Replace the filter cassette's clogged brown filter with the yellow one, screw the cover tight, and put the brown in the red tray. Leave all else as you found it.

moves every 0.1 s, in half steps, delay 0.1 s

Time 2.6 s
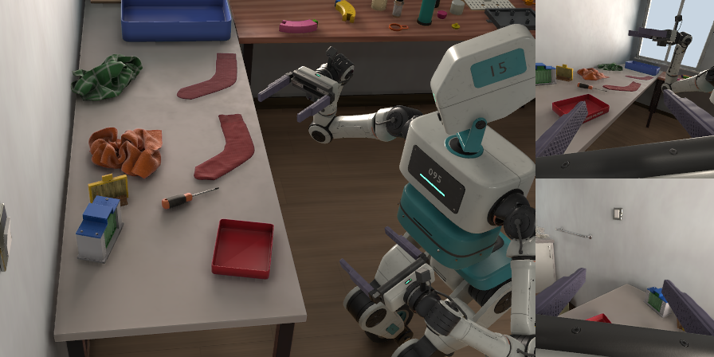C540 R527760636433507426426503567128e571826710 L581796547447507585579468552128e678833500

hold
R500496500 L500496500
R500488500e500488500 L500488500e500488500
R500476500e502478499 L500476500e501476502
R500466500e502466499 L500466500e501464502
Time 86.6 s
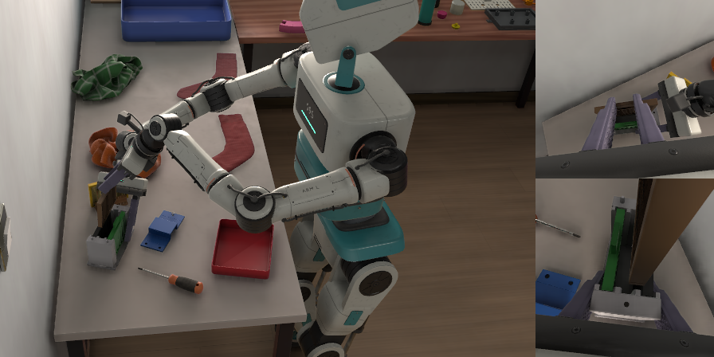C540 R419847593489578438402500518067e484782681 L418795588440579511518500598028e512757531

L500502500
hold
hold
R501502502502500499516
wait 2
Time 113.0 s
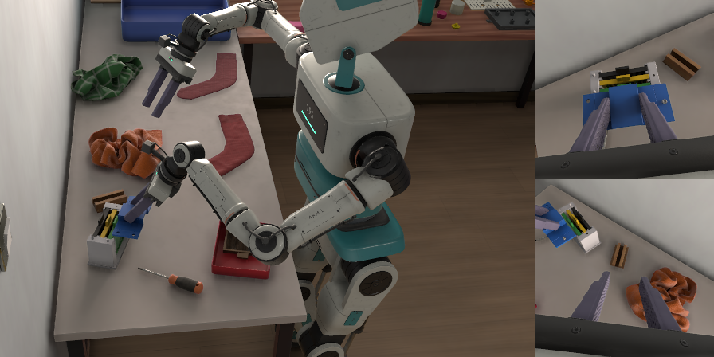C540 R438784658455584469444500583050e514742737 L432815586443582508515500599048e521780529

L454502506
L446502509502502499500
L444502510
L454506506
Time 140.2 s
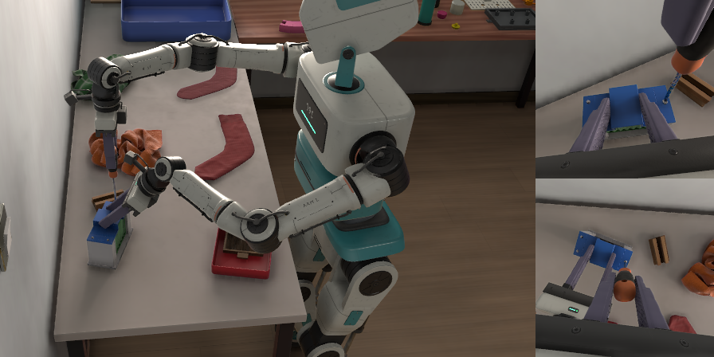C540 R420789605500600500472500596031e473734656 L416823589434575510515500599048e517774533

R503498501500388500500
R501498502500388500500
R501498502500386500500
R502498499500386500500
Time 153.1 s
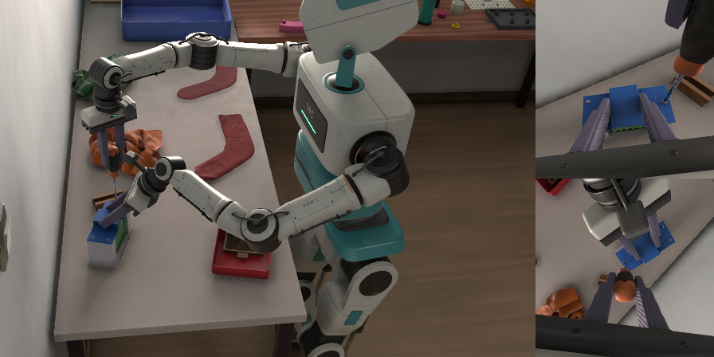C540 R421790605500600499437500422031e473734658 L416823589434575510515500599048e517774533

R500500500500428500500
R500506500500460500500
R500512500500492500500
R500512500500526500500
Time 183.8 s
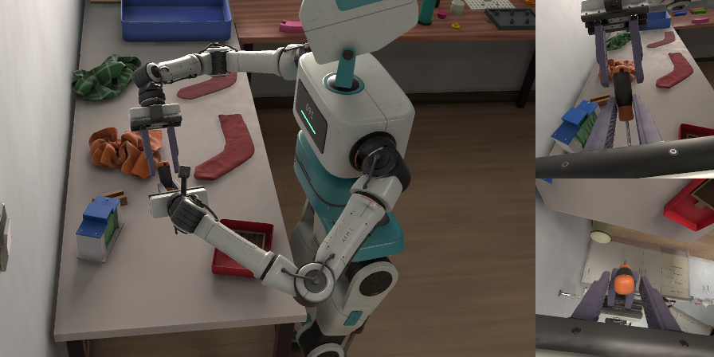C540 R456780591524553419596501529050e484764702 L458786581473544586595498530026e544776496

R479472578501492523500 L493510490492482481500
R479482585504484543500 L490516485485470469500
R483496587507476562500 L487524480480460458500
R484508589510468574500 L485528477479450454500
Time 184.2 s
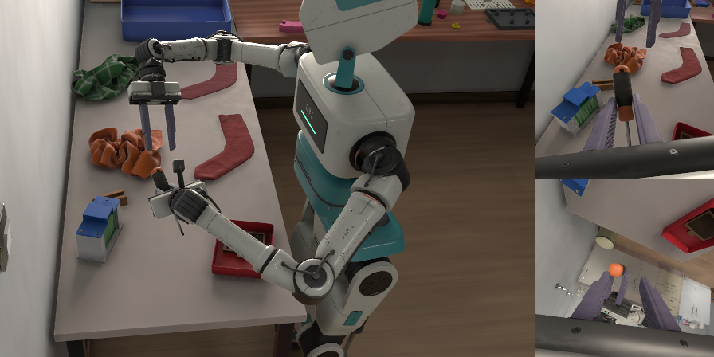C540 R452776609515562423587529540050e489759713 L456790578468560573584483551026e542769494

R485518591515462581500 L485530474479442454500
R485518591520458585500 L484530472479436457500
R486518593526456583500 L485528469479432461500
R485518594531452577500 L485526469480430465500
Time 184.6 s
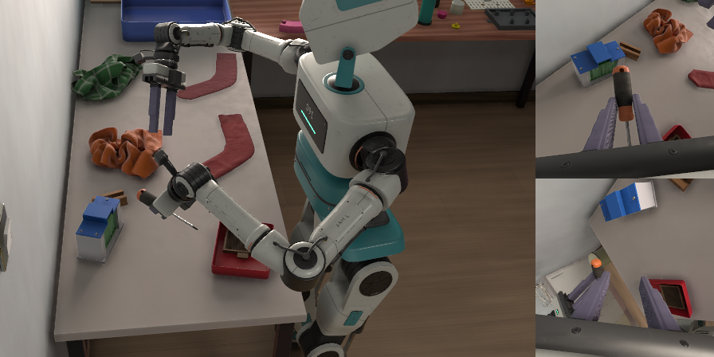C540 R449779629492576436538562568050e500754726 L453797572463581544543473586026e535759496

R486518593536450574500 L485526469480428473500
R486516593542448571500 L485526469479426478500
R485514594547446568500 L488524470479424483500
R486514588547450558500 L488522470479422490500
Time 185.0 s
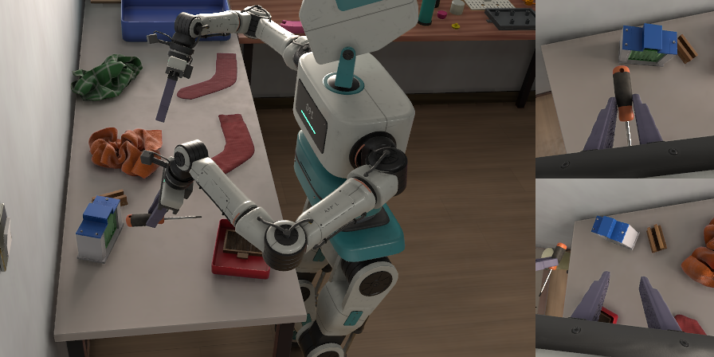C540 R446783650470584454476540589050e513747736 L449803565463593508485486598026e524753505

R488512577543456548500 L488522467479422497500
R492508560536464536500 L489520469478424503500
R495504539526476526500 L489518469477424508500
R496504524516486513500 L489516472476430511500
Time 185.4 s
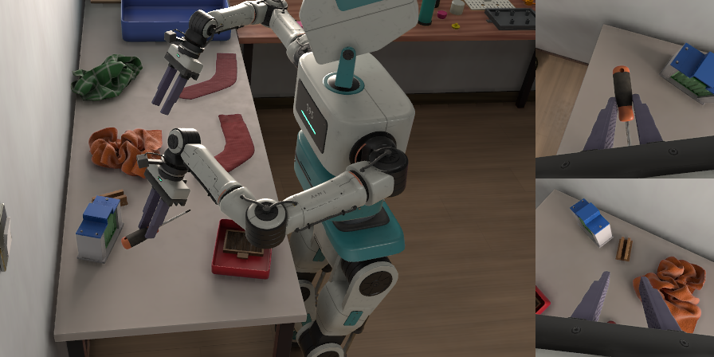C540 R444785664456584468446503584050e523741741 L446808558468590471433500574026e515752520

L492514477480440513500
L495510482484454513500e479496552
L497506488488468510500e486490538
L498502494492482505500
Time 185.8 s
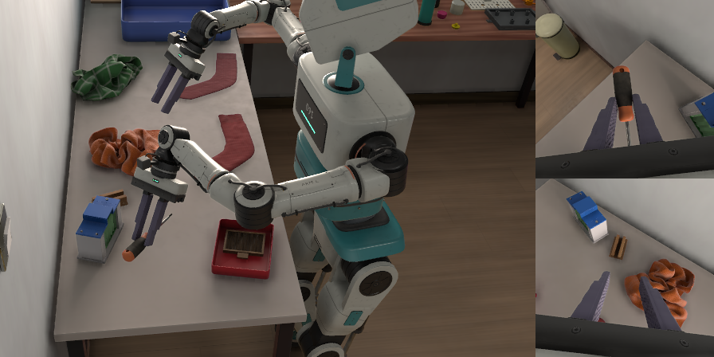C540 R444785665455584469443500582050e524740741 L445810553475582449410501544026e511752532

L499502498498494501500
hold
hold
hold
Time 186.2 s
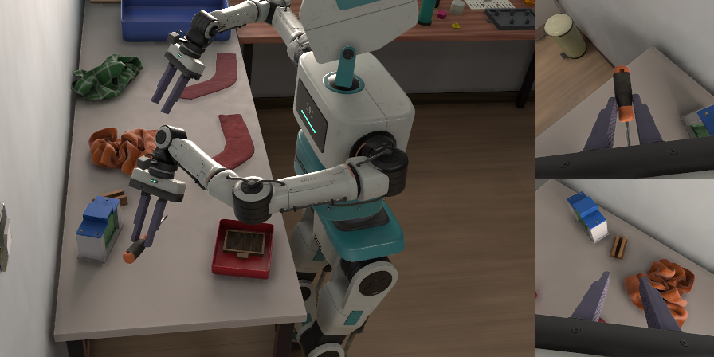C540 R444785665455584469444500583050e524740741 L445810553476582447409500542026e511752533

hold
hold
L501498502
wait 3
B499500497
B496500487
B491500474
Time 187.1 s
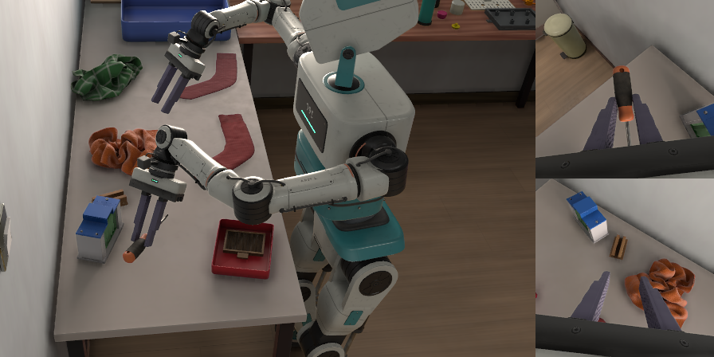C540 R444785666455584469444500583050e527740742 L444810554476582448409500542026e510752534

R502498503 L501498504 B486500461
B483501450
R502500503 L502498503 B480501441
B478502434
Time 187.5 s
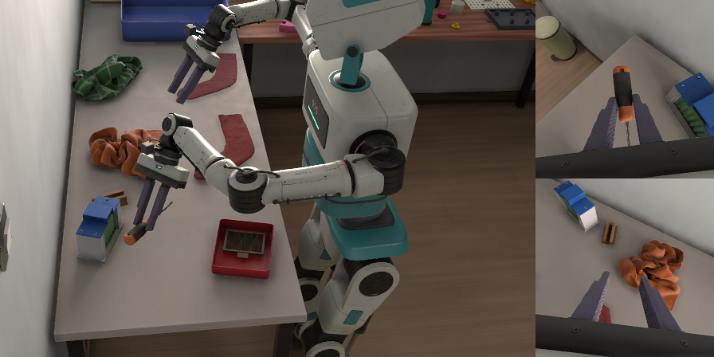C540 R459785685451584475456500590050e553740750 L444810575469582451416501554026e506752547

L501498502 B476502429
B475502427
B476501428
B477501431
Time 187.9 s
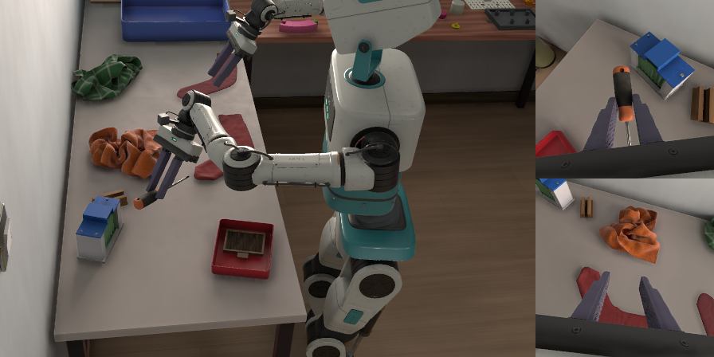C540 R488785712447584487476501597050e595740755 L449810607459582459430501571026e504752567

R500500500 B479501437
B482501445
B485501455
R497500499 B489501467
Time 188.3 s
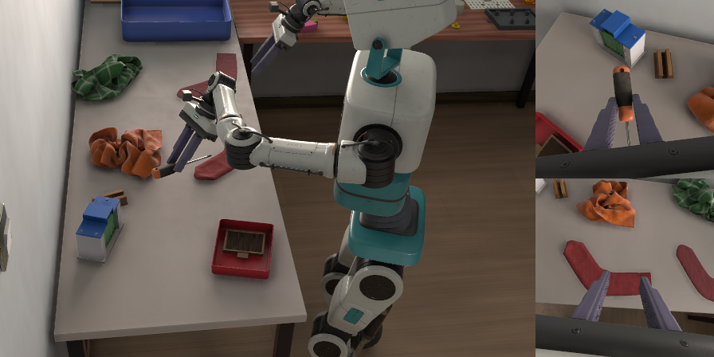C540 R517785729445584497495501600050e628740751 L459810634452582467444501583026e505752583

L498500497 B493500480
R496500498
L499500498
hold
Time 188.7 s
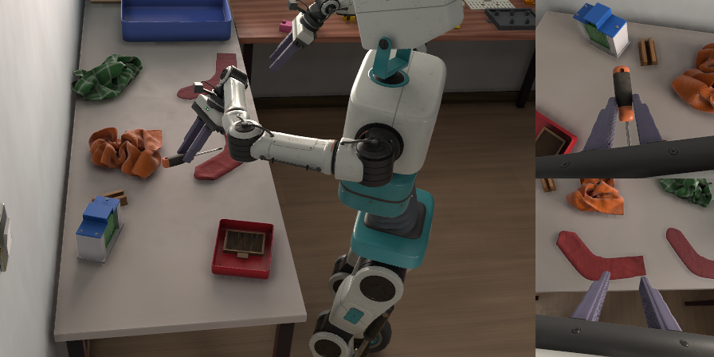C540 R525785732445584499500501600050e634740750 L463810640451582470448500586026e505752586

hold
hold
L500510500
L499524498
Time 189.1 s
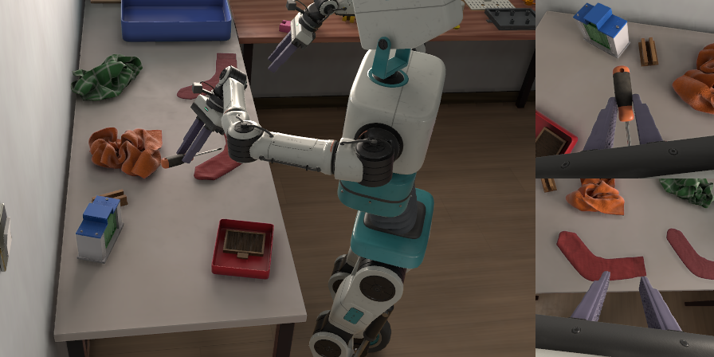C540 R525785732445584499500500600050e634740750 L462810640451582470448500586026e505752586

L501542497
L501556497
L501570497
L498578497501498502500
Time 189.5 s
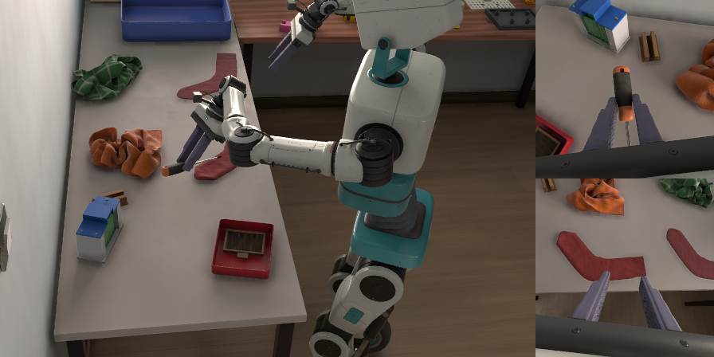C540 R525785732445584499500500600050e634740750 L462821639451582470448501586026e506758586

L499576496
L501568497
L500554500
L500538500
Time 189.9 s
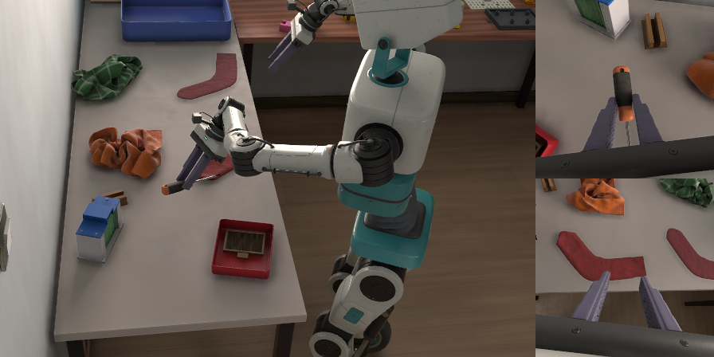C540 R525785732445584499500500600050e634740750 L462837638451581470447500585026e509766587

L500522500
L502514499
hold
L500500500
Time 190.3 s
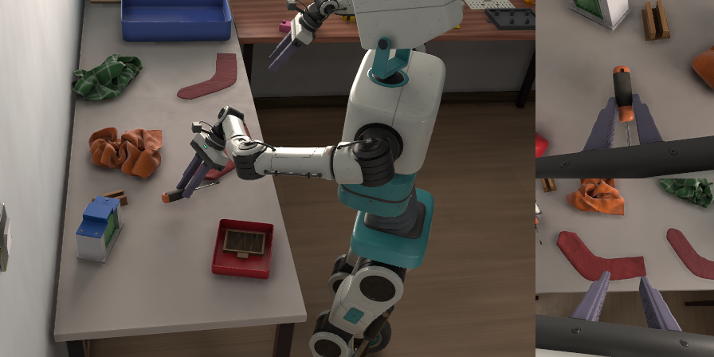C540 R525785732445584499500500600050e634740750 L462842638451582470448500585026e510768588

hold
hold
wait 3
L497498499
hold
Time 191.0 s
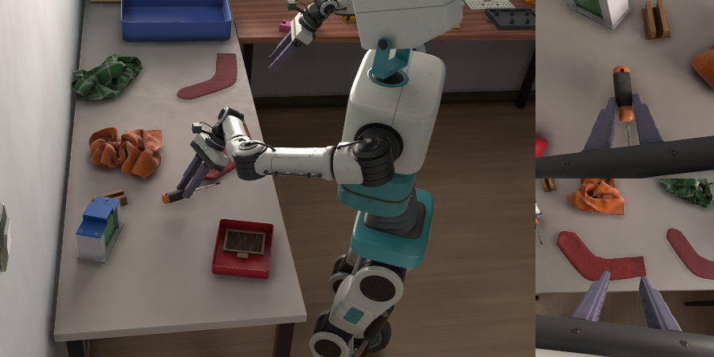C540 R525785732445584499500500600050e634740750 L462842638451582470448500585026e510768588

hold
hold
L500504500
L500508500
L501514502500498500500
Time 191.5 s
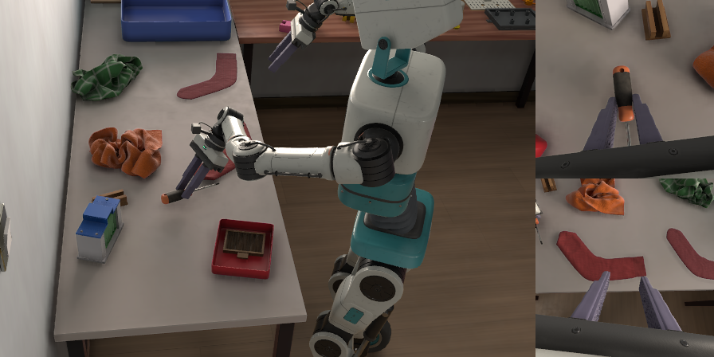C540 R525785732445584499500500600050e634740750 L462843638451582470448500585026e510768588

L501518502
L503516501
L502512499
L500506500
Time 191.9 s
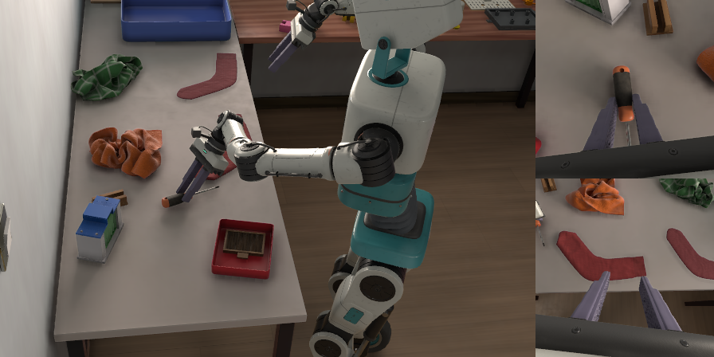C540 R525785732445584499500500600050e634740750 L462847638451581469447500585026e511770589

L500504500
hold
hold
hold
L500498500499498498528
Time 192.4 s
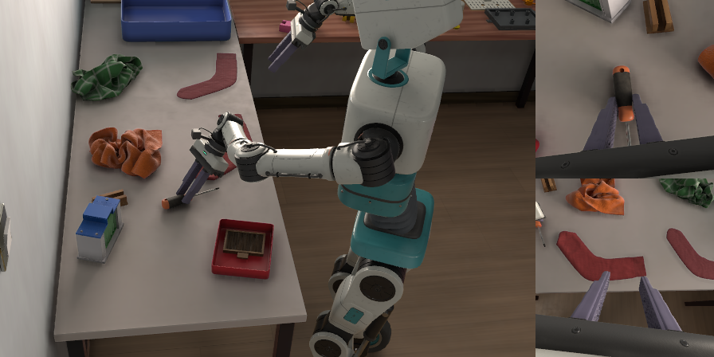C540 R525785732445584499500500600050e634740750 L462848638451582469447500585026e512770589

hold
L499498503500500500500
hold
L500500500
